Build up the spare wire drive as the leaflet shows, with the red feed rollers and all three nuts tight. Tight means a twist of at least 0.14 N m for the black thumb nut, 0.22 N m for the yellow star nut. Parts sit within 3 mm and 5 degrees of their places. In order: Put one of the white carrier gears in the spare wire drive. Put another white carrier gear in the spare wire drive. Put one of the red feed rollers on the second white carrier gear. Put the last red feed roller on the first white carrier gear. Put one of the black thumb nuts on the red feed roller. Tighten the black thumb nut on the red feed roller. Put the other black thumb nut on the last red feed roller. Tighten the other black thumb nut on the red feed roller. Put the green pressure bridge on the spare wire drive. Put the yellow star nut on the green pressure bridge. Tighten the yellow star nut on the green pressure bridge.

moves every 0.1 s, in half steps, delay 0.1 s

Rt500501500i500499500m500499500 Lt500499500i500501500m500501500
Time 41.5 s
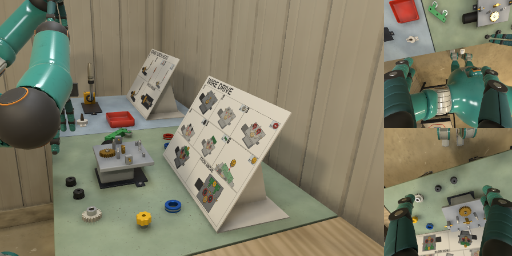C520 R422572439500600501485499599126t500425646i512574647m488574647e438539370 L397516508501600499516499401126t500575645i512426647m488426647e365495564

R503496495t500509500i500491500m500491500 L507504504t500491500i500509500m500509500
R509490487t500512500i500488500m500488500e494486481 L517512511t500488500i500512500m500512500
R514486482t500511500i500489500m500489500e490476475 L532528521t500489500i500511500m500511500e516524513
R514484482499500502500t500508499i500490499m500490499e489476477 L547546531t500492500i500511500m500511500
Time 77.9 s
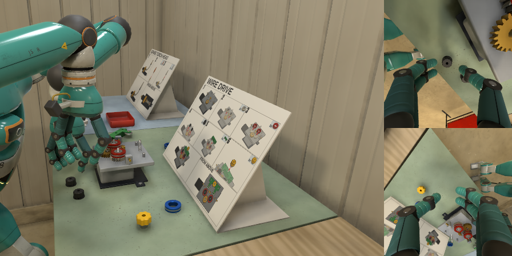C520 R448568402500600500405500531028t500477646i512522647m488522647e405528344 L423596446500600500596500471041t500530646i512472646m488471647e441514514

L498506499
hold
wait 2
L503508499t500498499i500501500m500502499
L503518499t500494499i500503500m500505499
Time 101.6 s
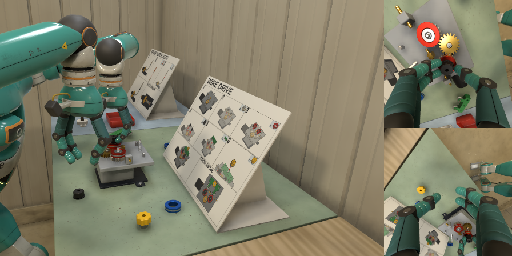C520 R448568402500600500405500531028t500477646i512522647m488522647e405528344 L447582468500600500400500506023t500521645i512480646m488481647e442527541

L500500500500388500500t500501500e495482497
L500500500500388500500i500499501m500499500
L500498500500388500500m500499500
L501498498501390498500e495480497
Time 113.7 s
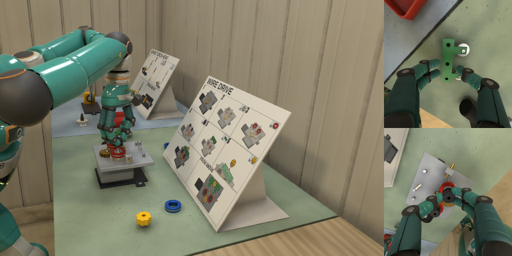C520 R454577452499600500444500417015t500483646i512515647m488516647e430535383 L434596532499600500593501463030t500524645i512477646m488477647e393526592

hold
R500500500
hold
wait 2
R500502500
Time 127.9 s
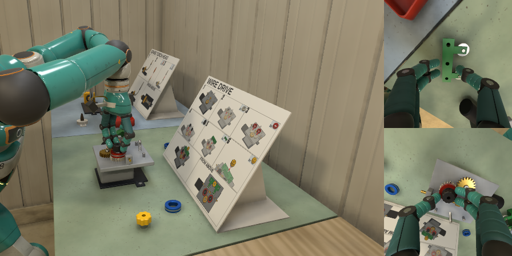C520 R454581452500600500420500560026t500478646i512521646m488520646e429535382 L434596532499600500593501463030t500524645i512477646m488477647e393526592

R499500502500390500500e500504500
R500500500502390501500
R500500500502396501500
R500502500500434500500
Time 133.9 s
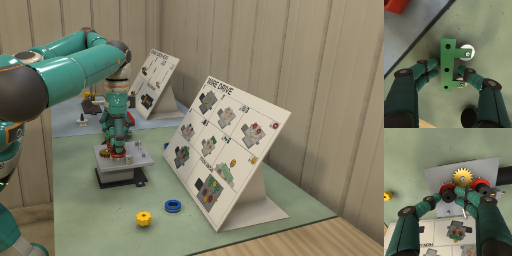C520 R454582452500600500462500592025t500478645i512520646m488521646e429533382 L434604531500600500593500463038t500528645i512473646m488473647e395527592

R500500500502388501500e502510501
R502500501502388501500
R502500501500388500500
R499502502500390500500
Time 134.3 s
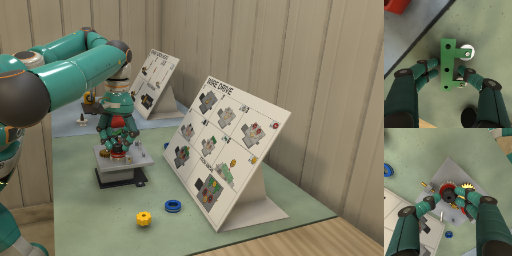C520 R454582452500600500405499532025t500478645i512520646m488521646e429535382 L434604532500600500593500463038t500528645i512473646m488473647e395527592

R499500502500390500500e500502500
R499500502502396501500
R500498500502436501500
R500500500500478500500
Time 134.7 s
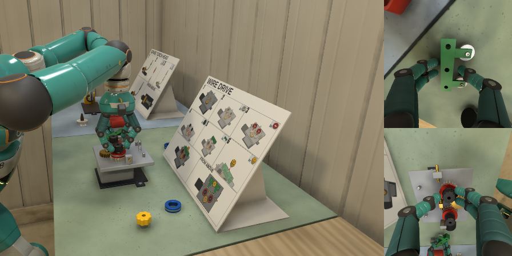C520 R454582452499600501410500456025t500478645i512520646m488521646e430537383 L434604532500600500593500463038t500528645i512473646m488473647e395527592

hold
hold
R500500500500504500500t500504500i500496500m500495500
R501500498500510500500
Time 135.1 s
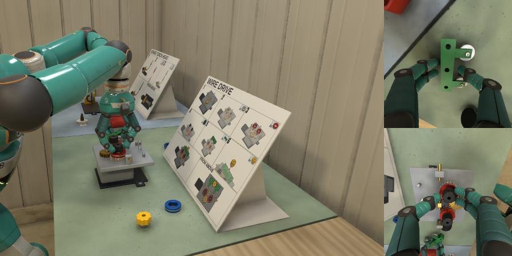C520 R454582452500600500412500453025t500478645i512520646m488521646e430537383 L434604532500600500593500463038t500528645i512473646m488473647e395527592

R501500498500520500500i500496500
R501500498500536500500i500496500m500501500
R501500498500570500500t500499500i500495500m500500499
R501500498498600499500t500503499i500498499m500496499e498488499
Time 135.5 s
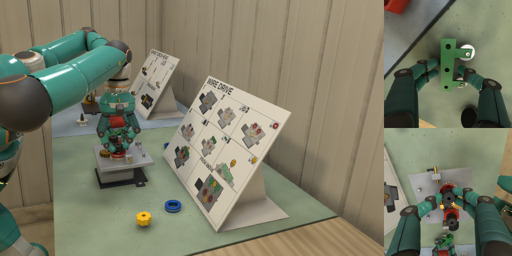C520 R454582452500600500403500475019t500481645i512516647m488519647e430537382 L434604532500600500593500463038t500528645i512473646m488473647e395527592

R500500500498612499500t500512496i500492497m500488497
R499500502498616499500t500521491i500486494m500482494
R502500501500616500500t500522489i500483492m500481492e498488499
R502500501501616498500t500522489i500483492m500481492
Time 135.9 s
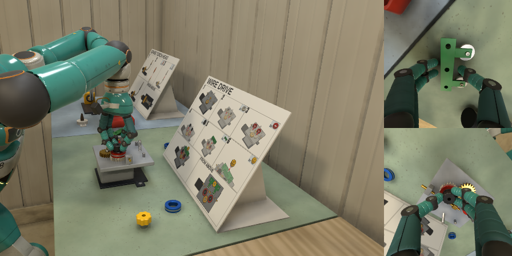C520 R454582451499600500417500556014t500484645i512514646m488516646e429535382 L434604531500600500593500463038t500528645i512473646m488473647e395527592

R502500501499616497500
R502500501498616499500e497484501
R504500502498616499500
R504500502499616497500
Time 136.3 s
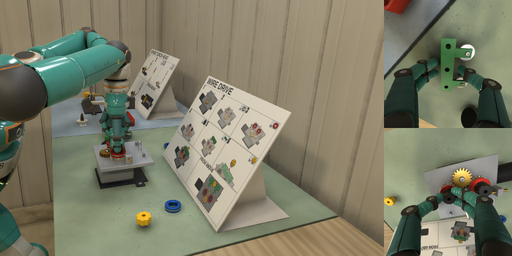C520 R454582451499600500490500600014t500484644i512514646m488516646e429532382 L434604532500600500593500463038t500528645i512473646m488473647e395527592

R504500500499616497500
R504500500498616499500e496480500
R504500500498618499500
R505500498498618499500
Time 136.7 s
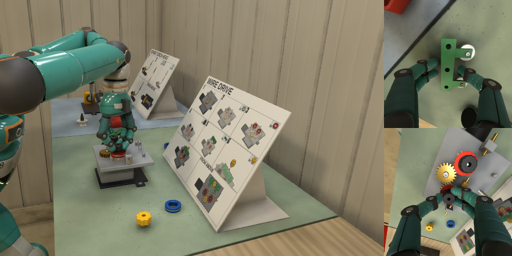C520 R453582452499600500571500571014t500484644i512514646m488516646e428529382 L434604532500600500593500463038t500528645i512473646m488473647e395527592

R505500498498616499500
R504500497498612499500e496480500
R505500496498596499500
R505500496498576499500
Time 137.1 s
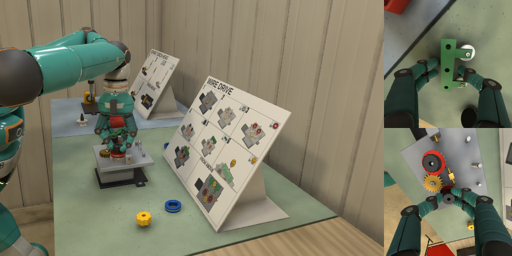C520 R454582452500600501600500494014t500484644i512514646m488516646e428526382 L434604532500600500593500463038t500528645i512473646m488473647e395527592

R503500495498566499500
R503500495498566499500
R503500495497566501500
R503500495497566501500e495482504
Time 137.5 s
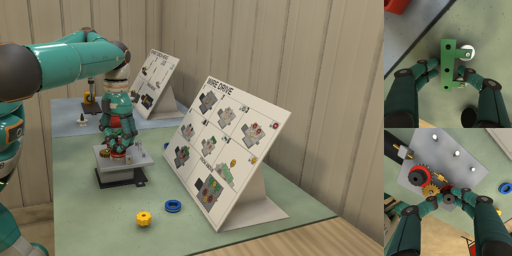C520 R454582452500600501584500445014t500483644i512513645m488516646e427524382 L434604532500600500593500463038t500528645i512473646m488473647e395527592

R503500495498566499500
R501500494500562500500
R499500497500478500500i500485494
hold
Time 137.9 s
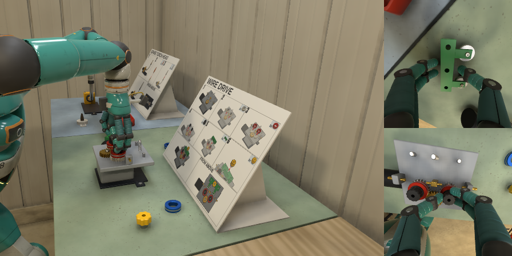C520 R454582453500600501556501417014t500483644i512512645m488517646e426522383 L434604532500600500593500463038t500528645i512473646m488473647e395527592

hold
R499500497499498502500
hold
Rt500513495i500492497m500489496 Lt500496500i500504500m500505500
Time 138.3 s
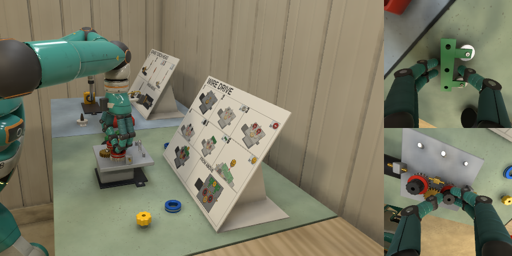C520 R454582453500600501570500429014t500483644i512512646m488516646e427523383 L434604532500600500593500463038t500528645i512473646m488473647e395527592

R499498497t500501500i500499500m500499500 L500502500
R499494497t500499500i500501500m500501500 L500504500t500496500i500504500m500505500
R499486497t500498500i500503500m500503500 Lt500496500i500504500m500505500
R502474496500494500500t500497499i500503499m500504499 Lt500496500i500504500m500505500
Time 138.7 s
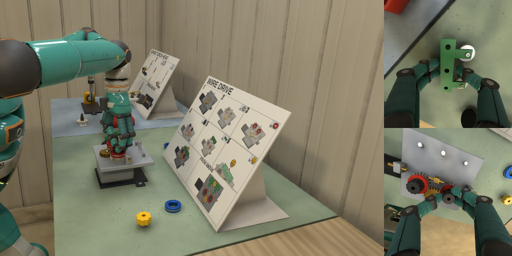C520 R454581452500600500570500429018t500481645i512514646m488518647e427523383 L434605532500600500593500463029t500524645i512477646m488478647e395527592

R505464491500486500500t500497499i500503499 Lt500496500i500504500m500505500
R514468473500466500500i500505500m500503500 Lt500496501i500504501m500499500
R528486445499438502500t500498501i500506501e491506464 Lt500496500i500504500
R540506422501420503500t500498501m500502501e490518450 Lt500499500i500501500m500502500
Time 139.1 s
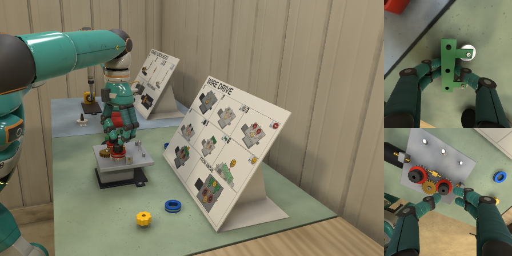C520 R456575448500600500583500444025t500478644i512518646m488521646e426521381 L434605532500600500593500463022t500519646i512480647m488480647e395527592

R544518415502410501500i500503501e490528445 Lt500495498i500504498m500507498
R543526412500406500500e489530447 Lt500490496i500509497m500511497
R542532414499404502500i500501500e486532452 Lt500486494i500512496m500513496
R541538415499404502500e486530457
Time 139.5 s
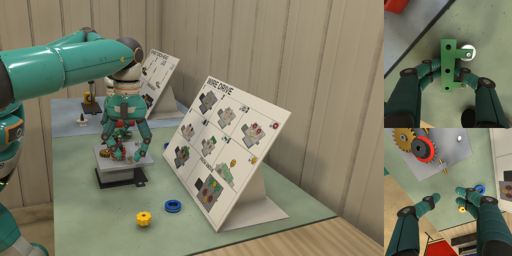C520 R465579429499600500600501509029t500477645i512522647m488523647e423526369 L434605532500600500593500463020t500518645i512481646m488482647e395527592

R543540416502404501500 L500496500t500485494i500512496
R540544422502406501500 L501488498500502500500
R535546428500412500500 L502474496500508500500
R528542440500426500500 L508462484500524500500m500512496
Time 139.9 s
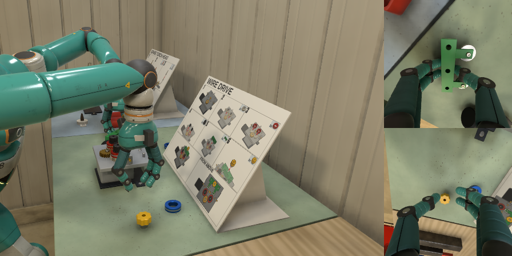C520 R474588411499600500569501572029t500477645i512523646m488523647e420534361 L434603531500600500592500462019t500518645i512482646m488482647e395527592

R518534460500446500500 L519452463500550500500
R512522477500466500500 L532446438500574500500
L541444415500590500500
L546444405500600500500e596484435
